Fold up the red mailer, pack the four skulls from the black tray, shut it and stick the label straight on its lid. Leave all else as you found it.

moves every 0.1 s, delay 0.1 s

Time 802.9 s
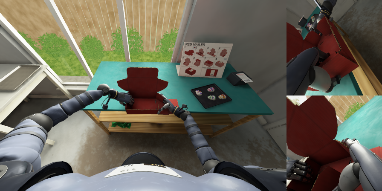C553 R526653347401510501501498600096t515463606i521630607m504630608r487631604l472618590e580634247 L474658345507599511400507502015t516465622i521435624m504435625r487434621l473436609e396598286 E500553

Lt504468484m500508498r500503500l500501500
Rl497499501
Ri500497502 Lt504466482i500515495
Lt504465481r501503499l500501500
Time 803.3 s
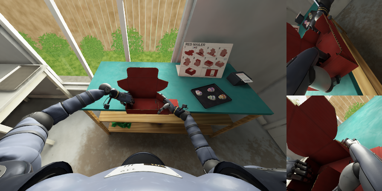C553 R526653347401510501501498600096t515464606i521630607m504630608r487631604l472618590e580634247 L474658345504599511400504501013t516464623i521437624m504437624r487436621l472437609e396597287 E500553

Rm500501500
L503505503500500498500t504465480i499514495m500506498r500504499l500501500
L504503502499501494500t505466480i499513495m500509497l500501500
Rm500499500 L504501502499502492500
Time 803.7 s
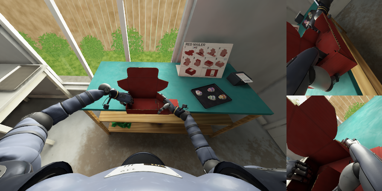C553 R527653347401510501501498600096t515464606i521630607m504631608r487631604l472618590e581634247 L473659345504599511400504501004t516459621i521441623m504440623r488439620l472438609e396598286 E500553

Rm500499500 L503501503499501491500t505467481i499514495r500503499l501502500
L503501503500501491500m501509496
Ri500497502 L503500503500501493500
L504500503500500498500l500503499
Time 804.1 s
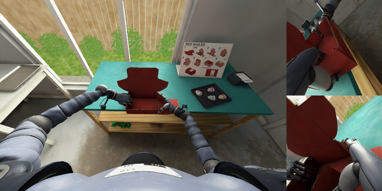C553 R527653347401510501501498600096t515464606i521630607m504630608r487631604l472618590e581634246 L473659344516598511401516503003t516459621i520441624m504440624r487439621l472438609e395600283 E500553

L506502503500499504500r501504499
L508502503500498509500
L509502503500498510500
Rl497499501 L509503503500499508500
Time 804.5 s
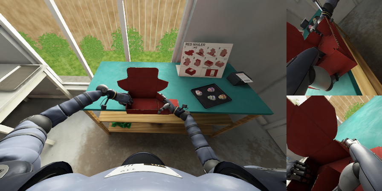C553 R527653347401510501501498600096t515464606i521630607m504630608r487631604l472618590e581634247 L473659345511599511401510502003t516459621i520441624m504440624r488439621l472438609e396598285 E500553

hold
hold
hold
Lt502482492i500507498m500505498r500502500
Lt500499500i500501500m500501500r500501500l501500500
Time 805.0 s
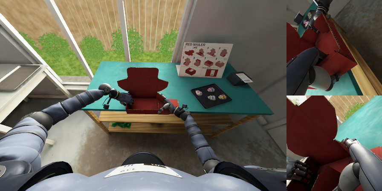C553 R527653347401510501501498600096t515464606i521630607m504630608r487631604l472617590e581634247 L473659345503599511400503502003t516459622i520441624m504441624r488440621l472440609e396597287 E500553

L506503504502499499500t500501500i500498500m500498500r500498500l500498500
L506503507506500500500t500501499i500496500m500497500r500496500l500496500
Ri500496502 L504502511513500500500t499501499i500495500m500495500r500495500l499495500e495498497
L504499516521500500500t499500499i500497500m500497500e491499491
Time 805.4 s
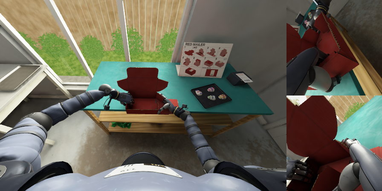C553 R526653347401510501501498600096t515464606i521630607m504630608r487631604l472617591e580634247 L474659346503598518400503502012t517466623i521439624m504439624r488438621l473437609e396597286 E500553

L503499518524499500500i500501500e493503489
L502501517523499501500l500499500
Ri499497502 L502504513517500501500t499496498
Rt501501501 L502508507t498496498
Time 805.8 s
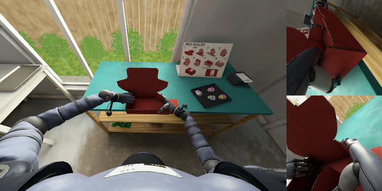C553 R526653347401510501501498600096t515464606i521629607m504630608r487631604l472617591e580634247 L475658353502586550400501501015t517468623i521439624m504437624r488436621l472434609e393598282 E500553

L501511504t498495498
Ri500498502 L501513503
Rl496499501 L502514503t500495499
L501517502t501494498
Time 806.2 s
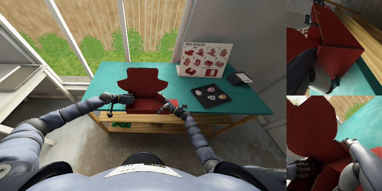C553 R526653347401510501501498600096t515464606i521630607m504630608r487631604l472617591e580634247 L475660354502584554400501501014t514467622i521439624m504437624r488436621l472434609e393600281 E500553

L500518502t502493498
Ri500497502 L500518502t503491498
Lt503490497
Lt504489497
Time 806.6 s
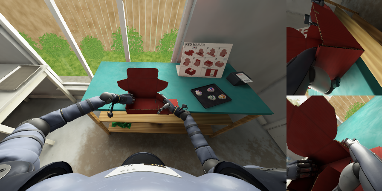C553 R526653348400510500500498600096t515464607i521630607m504630608r487631604l472617591e580634248 L475661355502585553400501501015t513468622i521439624m504437624r488436621l472434609e394600282 E500553

L500517502501501500500t505488496
Rl497499502 Lt505487496
Rt499500500 Lt505486495
R497514499 L500516502500501501500t502500501i500497501m500498501r500504501l500503501
R499505500 L499516503500501503500t503489498i500503499m500502500
